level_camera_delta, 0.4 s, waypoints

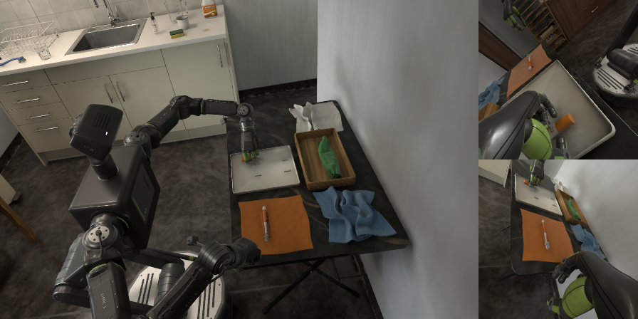R -117 910 545, 0 100 0, 58 0 81, 28, tips 15 25 125, 24 68 126, 6 68 125, -10 40 66, -21 39 59. L -109 1020 1137, -1 100 0, -2 0 100, 19, tips 16 -23 106, 17 -71 108, 6 -43 74, -10 -40 66, -22 -39 60. Base. Camera 1029, -10 66 74, 99 15 0

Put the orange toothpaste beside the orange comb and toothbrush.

R500500500500500500499t500500500i500500500m500500500r500500500l501500500 L500509499500500500501i500500500m500500500r500500500l500500499 B500500500
